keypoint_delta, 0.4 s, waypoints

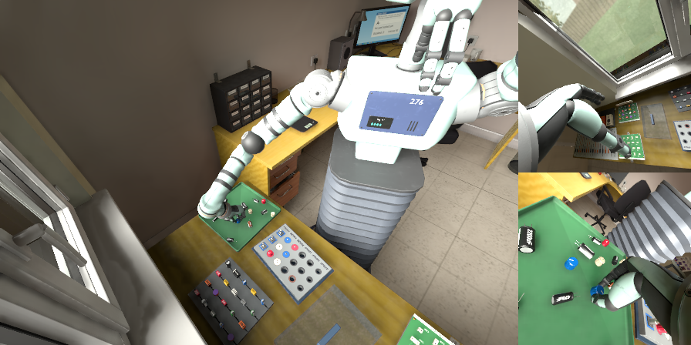R -130 847 578, 0 100 0, 89 0 46, 7, tips 13 25 104, 13 50 106, 5 37 58. L 216 136 328, 0 100 0, 30 0 95, 81, tips 13 10 103, 18 -89 104, 3 -90 105. Base. Camera 875, -3 70 71, 100 5 0

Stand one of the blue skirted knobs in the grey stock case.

R563464471504501503493501496t501506499i500495498m500500499 L500500501500500499500500499 B500500500
